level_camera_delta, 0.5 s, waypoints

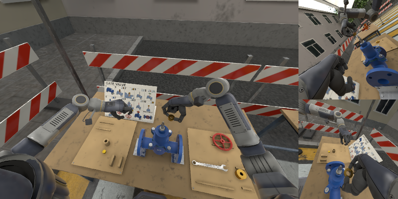R 103 444 321, -20 94 -27, -79 0 61, 15, tips 17 26 107, 18 66 108, 6 45 63, -10 43 56, -22 42 51. L -124 517 390, 44 89 9, -87 45 -19, 13, tips 18 -27 107, 17 -67 107, 6 -43 74, -10 -40 66, -22 -39 59. Base. Camera 1514, 0 70 71, 100 0 0

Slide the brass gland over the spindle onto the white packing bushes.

R460500487500485501485t500502498i501496498m500500501r500500500l501500500 L500500500500500500501t500500500i500500500m500500500r500500500l500500500 B500500500
